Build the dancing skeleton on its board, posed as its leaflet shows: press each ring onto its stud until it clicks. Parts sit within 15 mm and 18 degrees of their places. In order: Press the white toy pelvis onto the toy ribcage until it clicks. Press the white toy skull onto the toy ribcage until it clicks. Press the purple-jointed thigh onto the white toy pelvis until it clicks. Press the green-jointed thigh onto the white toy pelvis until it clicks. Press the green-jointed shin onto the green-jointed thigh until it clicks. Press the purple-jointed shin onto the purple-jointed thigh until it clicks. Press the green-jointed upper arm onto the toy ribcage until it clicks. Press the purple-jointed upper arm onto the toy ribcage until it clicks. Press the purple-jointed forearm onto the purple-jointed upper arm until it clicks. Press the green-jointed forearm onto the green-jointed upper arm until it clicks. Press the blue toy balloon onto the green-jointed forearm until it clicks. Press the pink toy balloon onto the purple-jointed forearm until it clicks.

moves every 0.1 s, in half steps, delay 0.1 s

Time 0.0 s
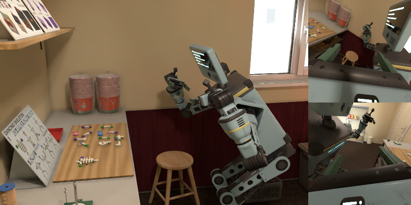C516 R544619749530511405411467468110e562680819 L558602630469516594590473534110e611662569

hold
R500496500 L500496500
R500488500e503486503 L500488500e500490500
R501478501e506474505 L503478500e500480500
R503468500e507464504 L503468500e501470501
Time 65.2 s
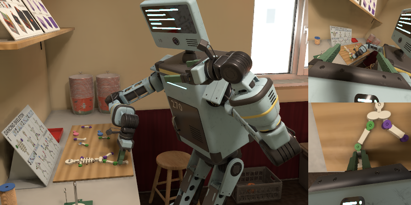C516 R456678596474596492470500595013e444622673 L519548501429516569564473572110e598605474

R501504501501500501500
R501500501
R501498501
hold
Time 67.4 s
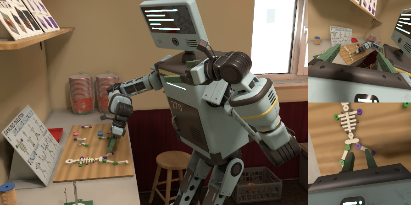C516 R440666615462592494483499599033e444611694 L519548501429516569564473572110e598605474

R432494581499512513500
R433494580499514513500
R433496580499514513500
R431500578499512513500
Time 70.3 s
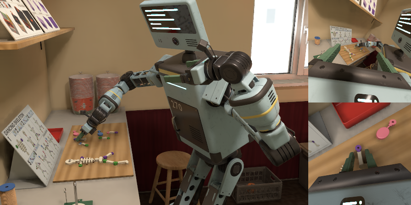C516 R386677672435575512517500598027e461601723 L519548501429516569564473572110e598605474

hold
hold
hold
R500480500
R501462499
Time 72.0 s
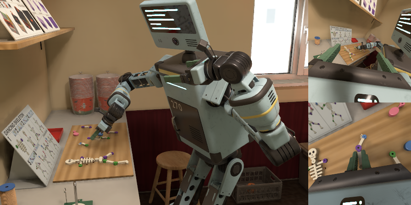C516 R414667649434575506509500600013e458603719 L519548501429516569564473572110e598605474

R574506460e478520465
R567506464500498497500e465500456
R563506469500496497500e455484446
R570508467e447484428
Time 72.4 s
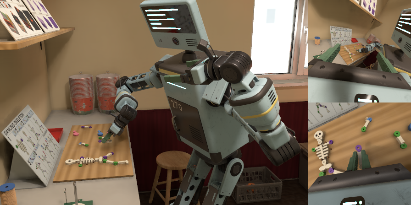C516 R431668640434575503505500600013e453607712 L519548501429516569564473572110e598605474

R580512465501496499500e449496411
R571516468501496499500e458504411
R556520476501496499500e471510423
R532514486e485508452
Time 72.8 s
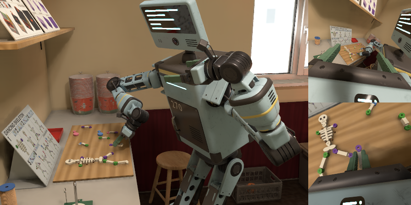C516 R446671633434575501502500600013e443605694 L519548501429516569564473572110e598605474

R513506495e495502482
hold
hold
hold
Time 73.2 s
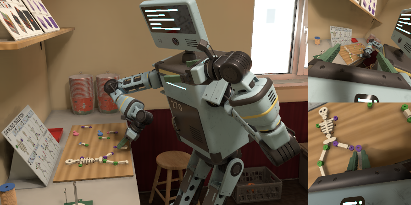C516 R451673631435576501501500600013e441606688 L519548501429516569564473572110e598605474

hold
R491500480
R482502464499502501500
R482506464
R489508476
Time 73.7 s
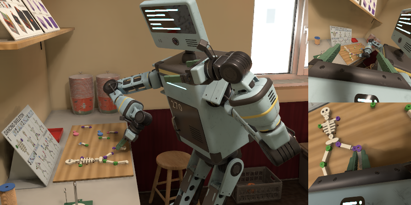C516 R449673628434575501502500600013e440607685 L519548501429516569564473572110e598605474

R494510489
R497510497
R500512500
R500512500
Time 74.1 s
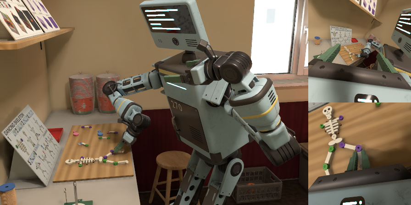C516 R447675624434575501502500600013e440608682 L519548501429516569564473572110e598605474

R500512500
R499512501
R499510501
R499508501501500499509
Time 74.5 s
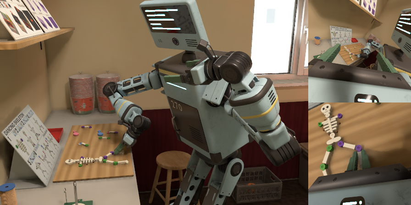C516 R447677624434575501502500600013e440609682 L519548501429516569564473572110e598605474

R500506500
R500502500500500500500
R501498501
R501496501
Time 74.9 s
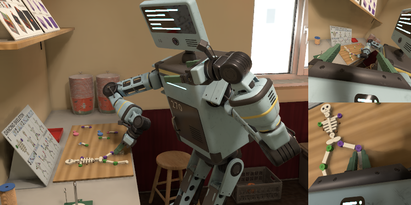C516 R447677624434575501502500600013e440610682 L519548501429516569564473572110e598605474

hold
hold
hold
R500500500
R500502500499500501515
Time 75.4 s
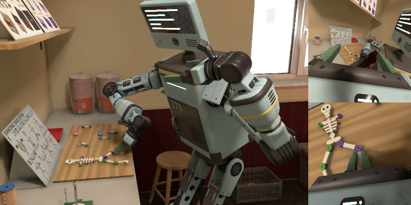C516 R447677624434575501502500600013e440609682 L519548501429516569564473572110e598605474

R500502500499500501512
hold
hold
R501498499
R501480499e494486497
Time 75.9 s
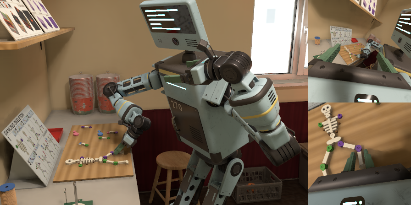C516 R447677624433574501502500600025e440610682 L519548501429516569564473572110e598605474

R497462503e493472504
R476458516501498499505
R454460531500496497504
R436468550500494497500
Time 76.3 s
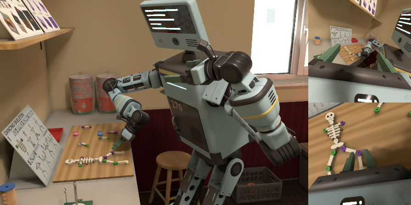C516 R444670627434575501501500600030e439604685 L519548501429516569564473572110e598605474

R422476562501492496500
R423482570500492494500
R430486577498492496504e570460610
R446492584500494497500e575468601
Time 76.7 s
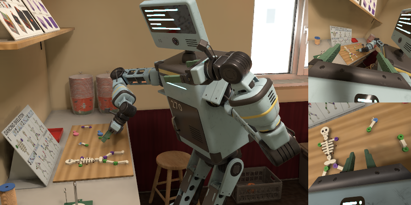C516 R428665640437577497495500600032e448593709 L519548501429516569564473572110e598605474

R463496586500494497500
R484500590500492497500
R503506590501492496500
R515512589501494496500
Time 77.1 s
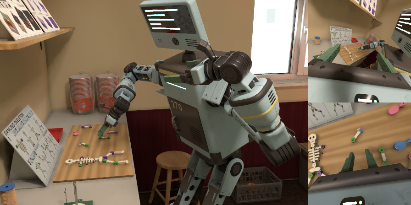C516 R421664659439579494490500599033e467589730 L519548501429516569564473572110e598605474

R522518581500494497500
R523526566500494497500
R521530550501494496500
R512520528
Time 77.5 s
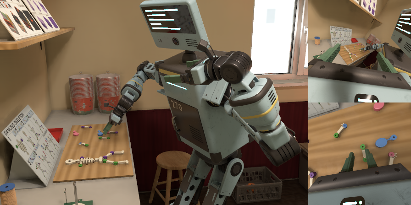C516 R426669676442581491485500599033e486588741 L519548501429516569564473572110e598605474

R505508510
hold
hold
R484510496
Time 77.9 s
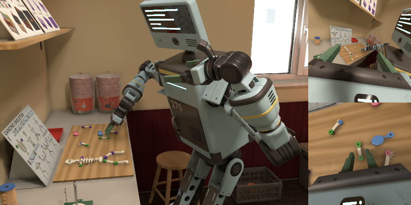C516 R427671678442581491484500599033e490587742 L519548501429516569564473572110e598605474

R471522492
R477526495
R491524497
R500518500
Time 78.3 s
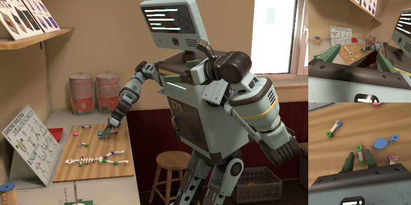C516 R423675677442581491484500599033e484588740 L519548501429516569564473572110e598605474

R500512500
hold
hold
R500500500500500500467
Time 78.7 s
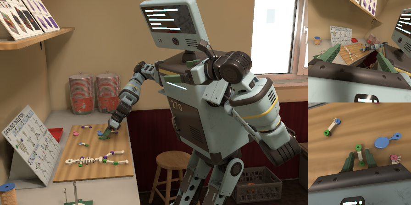C516 R422677677442581491484500599033e482588739 L519548501429516569564473572110e598605474

hold
hold
hold
hold
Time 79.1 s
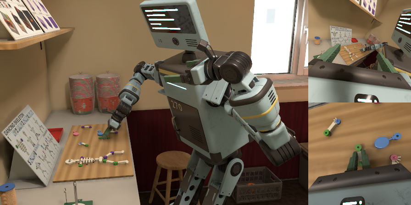C516 R423677677442581491484500599013e482588739 L519548501429516569564473572110e598605474

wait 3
R500480500
R500464497500502500500
R499464477500512500500
R496474455500524500500
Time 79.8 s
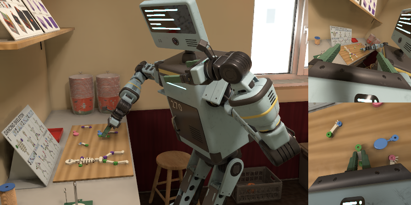C516 R423673677442581491485500599013e484588740 L519548501429516569564473572110e598605474

R494482431500534500500
R493488414501538499500
R493492403501538499500
R493494397500538500500
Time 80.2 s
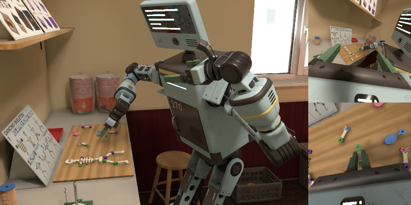C516 R422669663442581504508500600013e465590729 L519548501429516569564473572110e598605474

R496494394500540500500
R496496394500540500500e414510355
R496498391500540500500e431508352
R494498393500538500500e452514358
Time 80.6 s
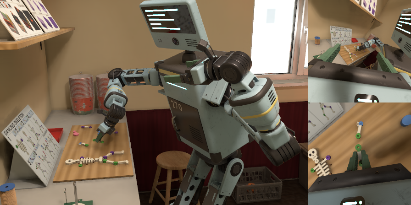C516 R421668640446581521537500593013e443593699 L519548501429516569564473572110e598605474

R496502394499538499500e471522365
R496504394499538499500e486524369
R497508393499538499500e498526371
R496508394500538500500
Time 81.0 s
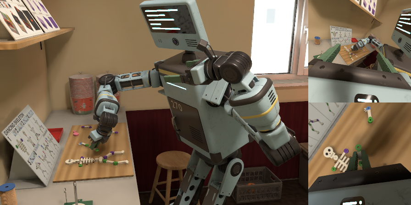C516 R420668617455581537562499578013e435597669 L519548501429516569564473572110e598605474

R497510401500538500500
R497510410499538501500
R498516426499534501500
R497518445499528501500
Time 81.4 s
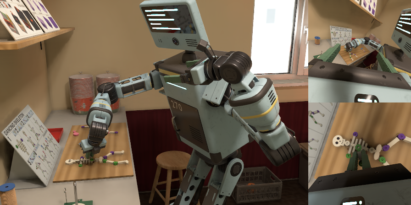C516 R419670595468582548583499556013e439603642 L519548501429516569564473572110e598605474

R498512470499516501500
hold
R499502501
hold
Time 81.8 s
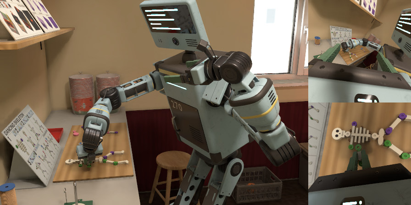C516 R419673587474582552590500545013e443606632 L519548501429516569564473572110e598605474

R494502500
R479502499
R463502498499502499500
R463506498
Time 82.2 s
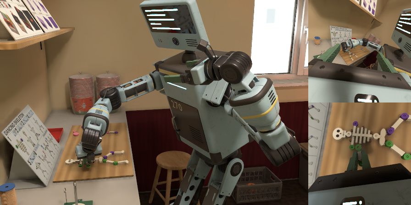C516 R417673587474582552589500545013e444606632 L519548501429516569564473572110e598605474

R474508498500500500500
R489510500
R496510502
R500512500
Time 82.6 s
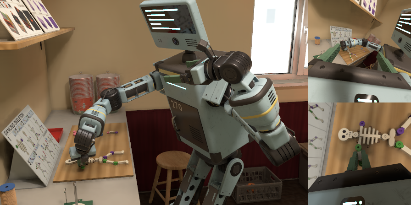C516 R411675587475582552590499544013e445606629 L519548501429516569564473572110e598605474

R500512500
R500512500
R499512501
R499510501
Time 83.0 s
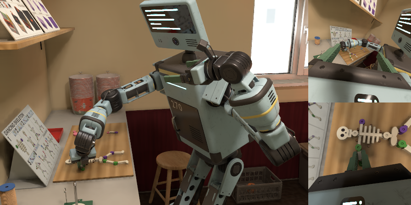C516 R411677587475582552590499544013e445607629 L519548501429516569564473572110e598605474

R499510501499500499509
R499506501499500499500
R500504500500500500500
R500500500
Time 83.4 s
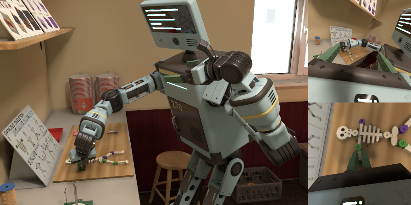C516 R411677587475581552590499544014e446608628 L519548501429516569564473572110e598605474

R500498500
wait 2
R500498500
hold
R500498500
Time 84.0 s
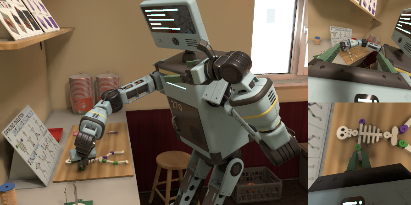C516 R411677587475581553590500544013e446608628 L519548501429516569564473572110e598605474

R500498500
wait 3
R500502500501500499514
R500502500501500499512
hold
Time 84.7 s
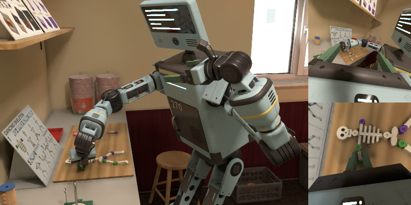C516 R411677587475581553590499544025e446608628 L519548501429516569564473572110e598605474

hold
R500498500
R500478500
R500460503
R496460521501492501505
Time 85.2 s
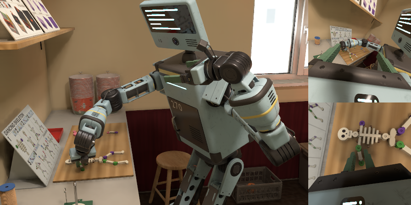C516 R411674587475581553590499544025e445607628 L519548501429516569564473572110e598605474

R494472544501484501504
R488480565501480501500
R488486580501478501500
R486488591503476500500
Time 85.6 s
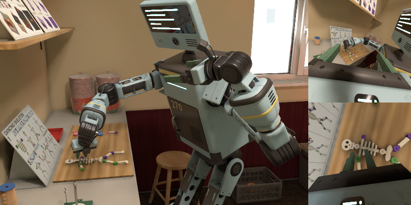C516 R409668598468580550584500555029e439602641 L519548501429516569564473572110e598605474

R486488597503476500504
R486490599503476503500e489472608
R486492599503476503500
R484492601503476500500
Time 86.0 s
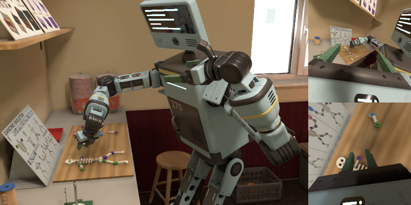C516 R406666619457579544572500570033e435597664 L519548501429516569564473572110e598605474

R484492601501476501500
R484494601503476503500
R486496599503476503500
R486498599501476501500e543480606
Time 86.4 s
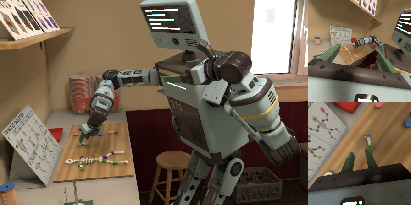C516 R403664641449578537558500582033e438592689 L519548501429516569564473572110e598605474

R486498599501476501500e551480603
R486498599500476503500
R486500599502474504500
R486502599503474503500
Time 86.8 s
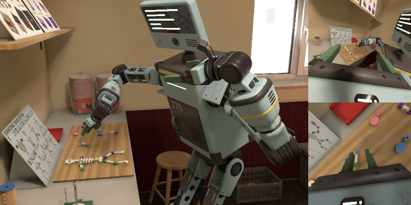C516 R400664663441577527542500591033e450589712 L519548501429516569564473572110e598605474

R484502601501476501500
R486504599500476503500
R487504601500476503500
R486504602500476503500
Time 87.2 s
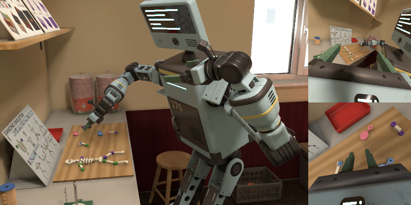C516 R396665685436575516524499597033e468588731 L519548501429516569564473572110e598605474

R486506602500476503500
R487508601502474504500e569498535
R487510598499474504500e557500524
R487512592499476504500
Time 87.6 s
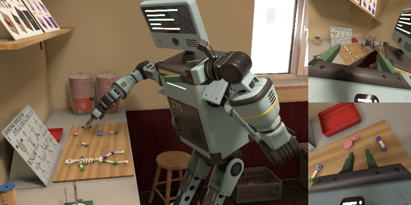C516 R393666707433574504505499600033e485587741 L519548501429516569564473572110e598605474

R488512585500476503500
R491514568500478503500
R492516553500480503500
R495510528
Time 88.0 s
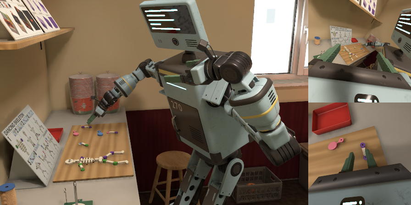C516 R391670724432572491488500599033e490585743 L519548501429516569564473572110e598605474

R497504509
hold
hold
hold
hold
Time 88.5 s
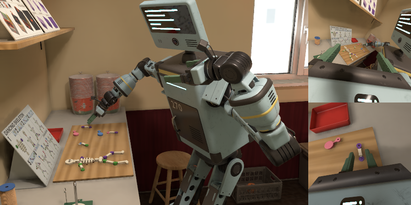C516 R390670726432572489485500599033e488583742 L519548501429516569564473572110e598605474

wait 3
R483514498
R467526494
R473530494
R489524497
